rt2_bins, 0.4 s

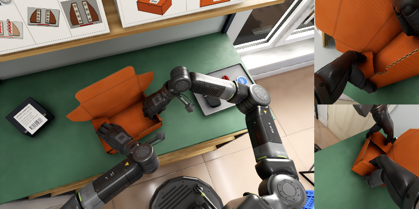R 519 -116 885, 0 -1 -100, 15 99 -1, 3, tips 14 41 122, 22 59 125, 4 60 125, -13 61 122, -28 64 109. L 532 80 909, 29 29 -91, -95 -3 -31, 96, tips 17 8 123, 21 -103 125, 4 -104 125, -13 -105 121, -28 -103 103. Base. Camera 308 65 1652, 29 -26 -92, -61 -79 3

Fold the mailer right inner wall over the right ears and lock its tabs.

0 128 127 128 176 120 126 255 128 127 129 128 128 128 128 128 128 128 128 128 128 127 128 128 128 128 128 128 128 39 128 128 128 128 128 128 128 128 128 128 128 128 128 128 128 128 128 128
